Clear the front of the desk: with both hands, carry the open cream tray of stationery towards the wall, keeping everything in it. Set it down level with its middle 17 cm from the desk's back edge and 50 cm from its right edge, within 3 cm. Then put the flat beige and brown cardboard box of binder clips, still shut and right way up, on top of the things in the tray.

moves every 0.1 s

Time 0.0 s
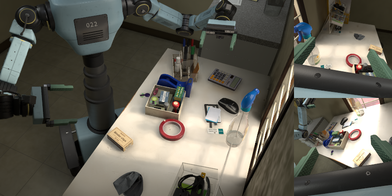C545 R442674416590529534522536410110e360698452 L569669491469528409407512535110e552700587

hold
R500498500 L500498500
R500491500e500492500 L500491500e500492500
R500483500e500483500 L500483500e500483500
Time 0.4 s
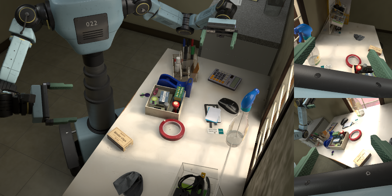C545 R442671416590529534522537410110e360697452 L569666491469528409407512535110e552699587

R500477500e500478500 L500477500e501478500
R500476500e500477499 L500475500e502477500
R500477500e500478499 L500477500e501478500
R500478500e500479500 L500479500e500479500
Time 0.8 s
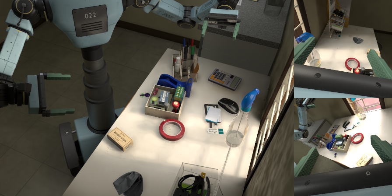C545 R442661416590529534522537410110e360687452 L569655491469528409407512535110e553689587

R500480500e500480500 L500480500e499480500
R500481500e500480500 L500480500e499480500
R500481500e500480501 L500481500e499481500
R500484500e500482502 L500484500e497482501
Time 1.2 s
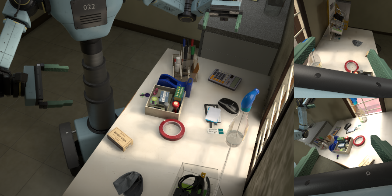C545 R442652416590529534522536410110e360678452 L569647491469528409407512535110e552680587

R500491500e500489502 L500492500e497489501
L500498500
hold
hold
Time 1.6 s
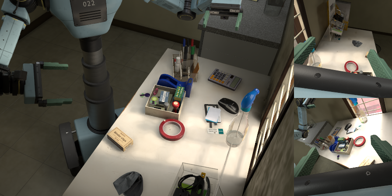C545 R442651416590529534522536410110e360675452 L569646491469528409407512535110e552677587

hold
hold
Re493495499
Re484489498
R500499501e481485498
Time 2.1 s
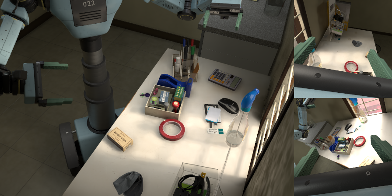C545 R442651416590529534522537410110e356673452 L569645491469528409407512535110e552677587

Re481483498
Re481481497
R501500500500500500460e483482498 L500501500500500500460
R506502502499500497460e491492500 L497503495500500495460
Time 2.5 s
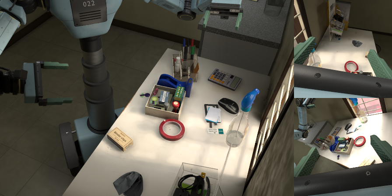C545 R443651416590529533522537410102e349665451 L569645491469528409407512535108e552677587

R514504504497501493460 L492507488499499487460
R524509507496504489460 L486515480499499476460
R533512510495506484460 L481521473500499466460
R536514511494508482467 L478525470501501460462
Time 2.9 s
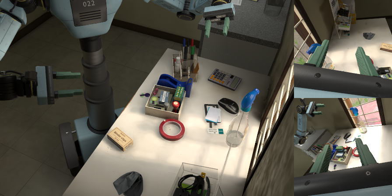C545 R453654420595515528523528407044e350673454 L564652482481536409416543534050e552677587

R536515511494510482500 L476526470502503456500
R533516510495512483500 L476527472503505455500
R530517510496513485500 L476527475505508455500
R526516509497513487500 L476526479508510456500
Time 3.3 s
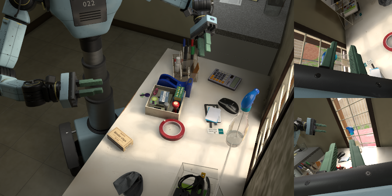C545 R468661425599492511512516402025e358689465 L553664470502547412464583543026e557670585

R523517508498513488500 L477526482509511457500e518481477
R521518508499512489500 L478526485510513458500e511494470
R519518509499512491500 L478526487511515459500e506502466
R516518508500512493500 L479525490512516460500
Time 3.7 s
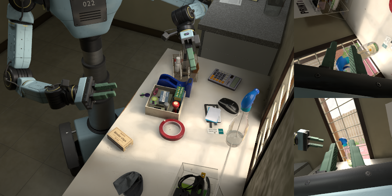C545 R477669429597475493496513401025e368702480 L543675463517554418529577557026e563666573

R513519508501512494500 L479525493514518461500
R512519508501511495500 L479524495515519462500
R511519509501510496500 L480524497515521462500
R509518509502509497500 L481524499515522463500
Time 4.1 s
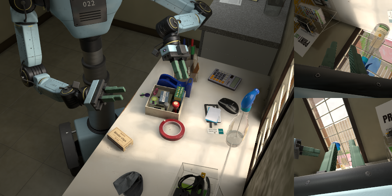C545 R483677433592468476480515403025e377709496 L534685460527558423579532552026e562671561

R509518510503509498500 L481523501515523464500
R508519510503508499500 L482521502516524465500
R507519510503507500500 L483521504516525466500
R507519510504506501500 L484520505515526466500
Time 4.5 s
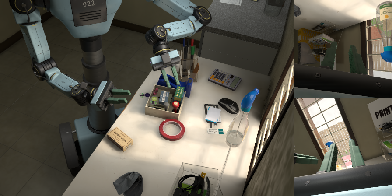C545 R486685438587467464469519407025e385712510 L526695461531560426595475520026e561673554

R507518511504506502500 L484519507515527466500e503495492
R507518512504505504500 L485518508514528467500
R507518512505504505500 L486518508514529468500
R507518512505503506500 L487517509513529468500
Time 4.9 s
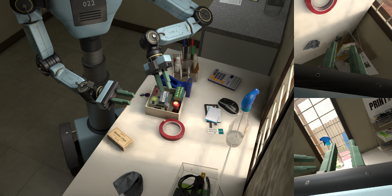C545 R489693443586475455461523411025e386712518 L519703464530560426568432472026e562671551

R507518512505502507500 L488516510512529468500
R509514513504501506500 L488515511511530469500
R509515514505501507500e470496453 L488515512510531469500
R510517516505500510500e472491443 L489514513509532469500
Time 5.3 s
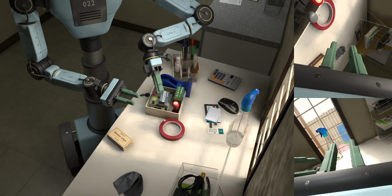C545 R493700449586486452456525414025e377711507 L514710469523560423510420441026e563668552

R509521516505499513500e483488450 L489514513508533469500
R510518517505498513500e494488460 L490512514506533470500
R511518518504496514500e500488465 L491512515505533470500
R512518519503494515500 L491511515503534470500
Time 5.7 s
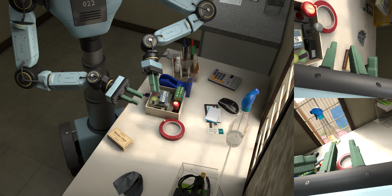C545 R496709457588508454453521414025e373706488 L509715476511560420445437445026e566663555

R513518520503493516500 L491511515502535470500
R514518522502492518500 L492510516500535471500
R515517523501491519500 L493510516499535472500
R514516522500489518500 L493509515498534474500
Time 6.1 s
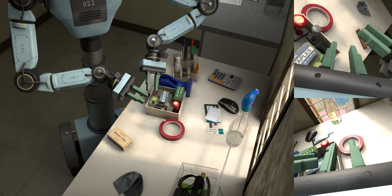C545 R502717466587532464459510409025e379700475 L505720483494559419405472487026e568657561

R513515521500488517500 L494508515497532477500
R510512516499490514500 L495506512497525483500
R507507512499493510500 L497503508497517489500
R503504506500497506500 L499501504498509494500
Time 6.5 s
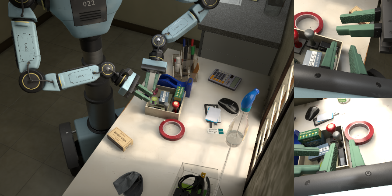C545 R506722473583550475471500404025e388693466 L503722488478558422403498525026e569652566

hold
L500500500
R500499500
R501499500500499500495 L500501500500500500494
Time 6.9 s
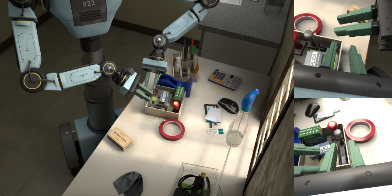C545 R506723473582552476472500404025e389692465 L503722488477558422404500528026e569652566

R503506499 L499506500e500502494
R505516497 L499515499
R506523496500499499500 L499521498
R507524497 L499523499
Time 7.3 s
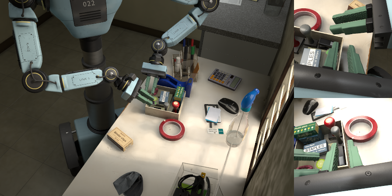C545 R508730472583551477473500404020e390693466 L502729488477558422404500528020e569655563

R507523498 L499522498
R505521499 L499521497
R503518499 L499517497
R503514499501500500500e503506508 L499513498
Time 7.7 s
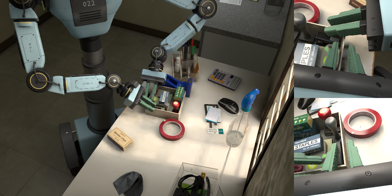C545 R510739471583551477473500404020e392696470 L502738487477558422404500528020e567661560

R502508499 L500509500
hold
R500500500 L500500500
R500500500500500500479 L500499500500501500480
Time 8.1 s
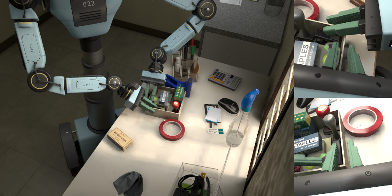C545 R511740471583551477473500404020e393697472 L502739487477558422404500528020e566662560

hold
hold
hold
L500500500
hold
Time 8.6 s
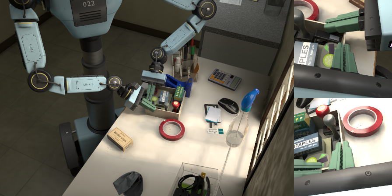C545 R511740471583551477473500404002e393697472 L502739487477558422404500529002e566662560

hold
L500500500500500500500
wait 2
R500493500 L500493500
R500484499 L500485500
R500474498 L501475499
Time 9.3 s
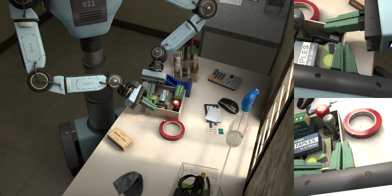C545 R511737471582552477473500404002e393696470 L502736487477558422404500529002e567660560

R501469496500500499500 L501470497
R504469488500501499500 L505470489500502500500
R506472478500503499500 L508473480500503500500
R509475469500504499500 L512476471500504500500
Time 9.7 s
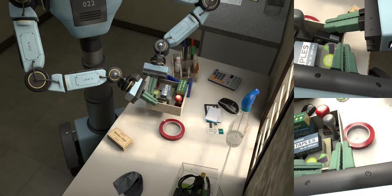C545 R512725466582552475471500404002e394690464 L504724482474558423405499531002e569653562

R511477463500505499500 L515477465500505499500
R512478458501505499500e511483488 L517478460500506499500e504479480
R513480455501506499500 L517479457500506499500
R513481453500506499500 L518479456500506499500
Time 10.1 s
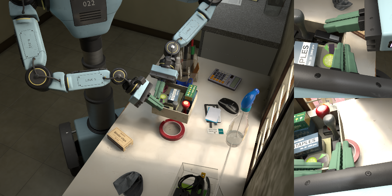C545 R518715449579552468463500407002e400682458 L511715465468559426408499539002e571644554

R513481453500506499500 L518480456500507500500
R513482454500506500500 L518480456499507500500
R513482454500506500500 L518479456499506499500
R513483454500506499500 L518478455499506499500
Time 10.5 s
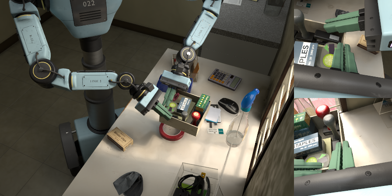C545 R525707429576552460454500411002e408672454 L519707446460558429412499548002e570632539

R513484453500506499500 L518478455499507499500
R514485454500506499500e526480502 L519478455499507499500
R513486455500506500500e529479506 L518477456499507499500
R512488459500505500500 L516477460499506499500e483492470
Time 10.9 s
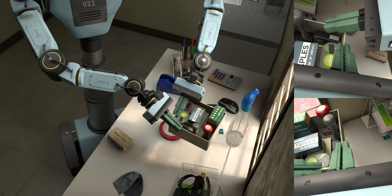C545 R532699409572552453445500416002e421662455 L528700426454559434418498557002e562621521

R510490463500505500500 L514478464498505499500e487501478
R507495471499504500500 L511482472498504500500e491506485
R504499480499503500500 L507486480498503500500e495508491
R500503489 L503490490e499506496
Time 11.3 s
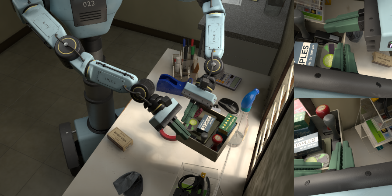C545 R536693397569552449440501420002e434653462 L533695414451560437421499561002e558622513

L501492496497501501500e500501500
Le501500502
hold
R498506499
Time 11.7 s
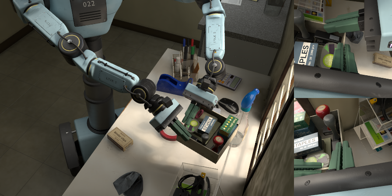C545 R536693396569551449440500420002e436652463 L534695413450560437421499561002e557623512

hold
hold
hold
R497509499 L499496499
R497515499e500510502 L499501500e502509503
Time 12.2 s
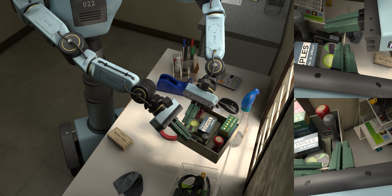C545 R536693396569551449440500420002e436652464 L534695413450560437421499561002e557623512

R498521499e500518501 L500508500e503515503
R498526499e500524501 L500513500e502521503
R498529499e502524503 L500516499e502523503
R497534499e506523508 L499521500e502526502
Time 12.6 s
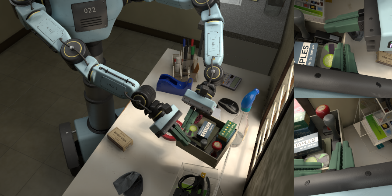C545 R537701396569551449440501420002e437660464 L534704413450560437421499561002e557631512

R497531499e505523506 L499518499e502524502
R497526499e500522502 L499513499e502520503
R497523499e499521500 L499510500e502517503
R497525500e500521501 L499512500e502519503
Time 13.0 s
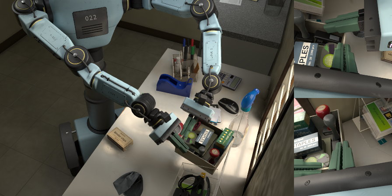C545 R536711396569551449440500420002e438668465 L533713413450560437421499561002e557641512

R498523499e500520501 L500510500e502518503
R498524499e500522501 L500511499e502518503
R497526499e500523501 L499513500e502520503
R497526499e499523500 L499513500e502520503
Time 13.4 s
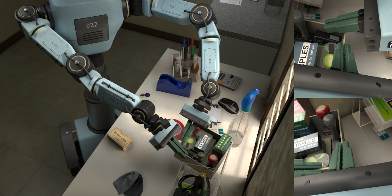C545 R537720396569551449440501420002e438677466 L534722413450560437421499561002e557649512

R498525499e498523499 L500512499e502519503
R497527499e499524500 L499514500e502521503
R497528499e500524502 L499515500e502522503
R497527499e500523501 L499514500e502521503
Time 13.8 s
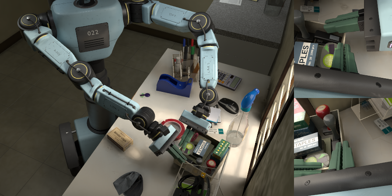C545 R537729396569551449440501420002e438686465 L534731413451560437421499561002e557658512

R497526499e500523501 L500513500e502520503
R497525499e499523501 L499512500e502519503
R497524499e498522499 L500511500e502518503
R497520499e495521495 L499507499e502515503
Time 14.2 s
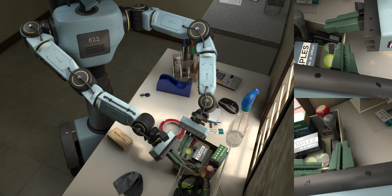C545 R537737396569551449440501420002e438695465 L534739413450560437421499561002e557666512

R497514499e495516495 L499501499e502510504
Re497510497
hold
R497509500
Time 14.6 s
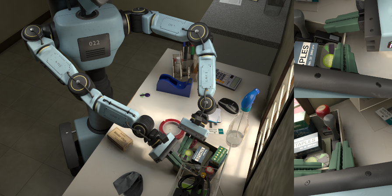C545 R537738396569550448440500420002e436698463 L534741413451560437421499561002e557669512

hold
hold
R497507500 L499498500
R497505500501500501518 L499502500499501501518
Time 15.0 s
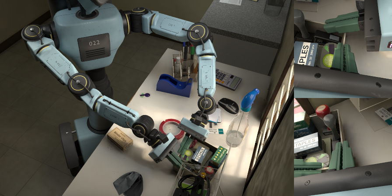C545 R536738396569550448440500420003e436698463 L533741413450559436421499561002e557669512

L499503500
hold
hold
R499500500 L501500501
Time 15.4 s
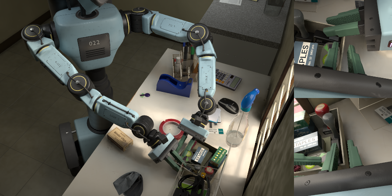C545 R536739396569551449440501420020e436699463 L533741413450559436421499562020e558670512

R496492502 L502491503e505498508
R493482505 L504482506e507492512
R490478504 L502480506500497500500e507488513
R488478502500501500500 L498483504500494500500e506488512
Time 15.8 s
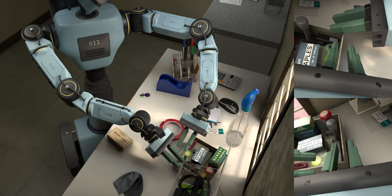C545 R533732397569551449440500420020e427699456 L534734415452559435419500559020e560667517

R489482498e483493486 L493489502500491500500
R490486496 L490494501500488500540
R490487494500501501500 L486498500500485500540
R489486493 L484499500500483500540
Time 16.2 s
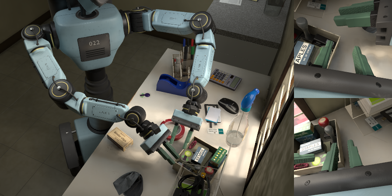C545 R528725395567552447438500421020e421696451 L529732415466559427409500542050e560660519

R488485492 L483499500500482500539
R487486492501501500500 L483500501500482500500
R487486492 L482500502500481500500
R487485491500501501500 L481500503500481500500e483489484
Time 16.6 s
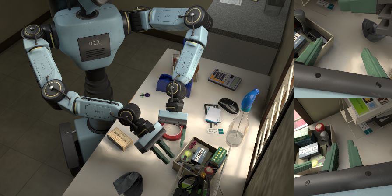C545 R522719391566553447437500422020e416693447 L521731416488559420401500515082e553651513

R486484490500502501500 L479500504501482500500e486497485
R485484490 L478501507501482500500e488502485
R484482490501501501500 L474501509501481500500e488508483
R482481489501502501500 L470501512501481500500e483508479
